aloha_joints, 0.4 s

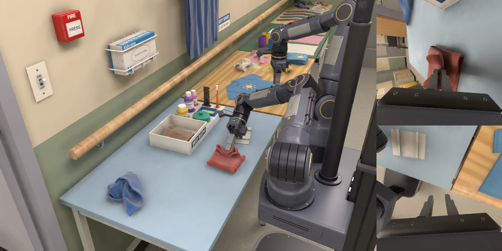R joints -33 -4 -58 108 -23 67 -48, 313 -418 206, 0 0 -100, 51 -86 -1, 29. L joints -80 94 -57 73 14 88 35, 369 -35 45, -4 79 -61, 3 -61 -79, 7. Torso joints 449. Base. Camera -128 1002 830, 48 -72 -50, -84 -53 -4
[-1.399, 1.645, -0.987, 1.278, 0.243, 1.540, 0.614, 0.07, -0.575, -0.073, -1.017, 1.884, -0.410, 1.174, -0.838, 0.26, 0.449, 0.000, 0.000, 0.000]

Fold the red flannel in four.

[-1.395, 1.670, -0.985, 1.249, 0.235, 1.563, 0.629, 0.06, -0.575, -0.072, -1.018, 1.884, -0.409, 1.173, -0.838, 0.26, 0.450, 0.000, 0.000, 0.000]
